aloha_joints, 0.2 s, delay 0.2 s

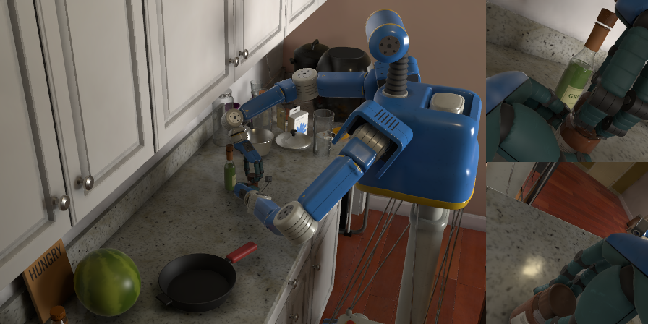R joints 82 23 -86 62 -52 81 78, 520 39 100, -1 -1 -100, -85 53 0, 32, tips 12 20 124, 24 69 126, 3 67 125. L joints 29 54 -62 103 125 2 4, 521 43 53, -2 -92 -38, -100 2 0, 35, tips 15 -22 124, 21 -72 125, 4 -73 126. Torso joints 739. Camera -165 1802 1194, 33 -81 -48, -93 -38 0
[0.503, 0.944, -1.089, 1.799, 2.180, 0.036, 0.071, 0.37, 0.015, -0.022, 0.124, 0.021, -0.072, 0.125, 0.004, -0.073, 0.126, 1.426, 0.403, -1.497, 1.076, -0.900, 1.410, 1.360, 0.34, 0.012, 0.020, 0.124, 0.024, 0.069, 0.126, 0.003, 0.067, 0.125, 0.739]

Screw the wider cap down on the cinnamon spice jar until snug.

[0.501, 0.942, -1.092, 1.798, 2.176, 0.048, 0.067, 0.20, 0.021, -0.060, 0.110, 0.020, -0.045, 0.116, 0.004, -0.057, 0.120, 1.429, 0.392, -1.497, 1.060, -0.901, 1.433, 1.333, 0.54, 0.015, 0.012, 0.124, 0.022, 0.078, 0.126, 0.004, 0.079, 0.125, 0.739]
